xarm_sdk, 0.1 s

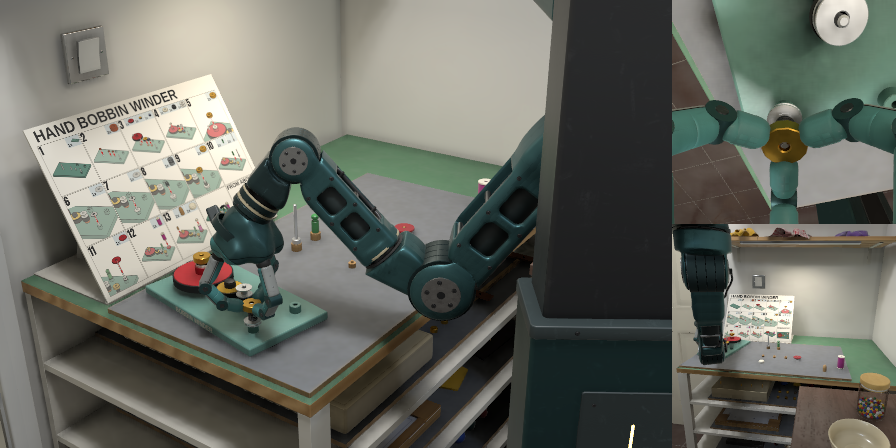R 105 459 57, 0 0 -100, 17 -99 0, 21, tips 0 -19 134, 17 10 134, -16 9 134. Base. Camera -954 266 664, 91 6 -40, 6 -100 -2
arm.set_servo_cartesian([105.3, 458.6, 57.4, -180.0, 0.2, 9.6])
arm.set_gripper_position(121)
arm.move_thumb(0.0, -18.7, 134.1)
arm.move_index(16.8, 9.7, 134.4)
arm.move_middle(-15.9, 9.2, 134.4)
base.move(0.0, 0.0, 0.0)

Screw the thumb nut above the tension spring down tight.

arm.set_servo_cartesian([105.6, 459.1, 59.2, -180.0, 0.2, 9.1])
arm.set_gripper_position(42)
arm.move_thumb(0.0, -17.2, 133.2)
arm.move_index(13.8, 7.7, 133.4)
arm.move_middle(-13.4, 7.7, 133.4)
